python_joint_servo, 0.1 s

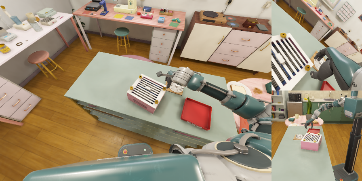R joints 35 66 -52 121 31 -73 71, 494 -259 191, 1 1 -100, 96 -28 1, 45, tips 15 16 124, 24 75 125, 6 77 125, -10 40 67, -21 39 60. Torso joints 821. Base. Head -5 58. Camera 121 -11 728, 53 -4 -85, -9 -100 0
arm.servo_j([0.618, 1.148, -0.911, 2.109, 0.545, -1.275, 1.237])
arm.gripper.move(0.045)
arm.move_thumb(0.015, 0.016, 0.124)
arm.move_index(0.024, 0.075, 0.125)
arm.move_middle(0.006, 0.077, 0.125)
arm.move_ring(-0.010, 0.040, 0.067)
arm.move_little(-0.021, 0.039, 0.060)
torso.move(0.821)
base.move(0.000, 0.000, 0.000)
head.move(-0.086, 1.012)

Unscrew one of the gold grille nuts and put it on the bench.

arm.servo_j([0.614, 1.084, -0.911, 2.101, 0.478, -1.412, 1.362])
arm.gripper.move(0.037)
arm.move_thumb(0.015, 0.019, 0.124)
arm.move_index(0.024, 0.072, 0.125)
arm.move_middle(0.006, 0.072, 0.125)
arm.move_little(-0.022, 0.039, 0.059)
head.move(-0.084, 1.009)
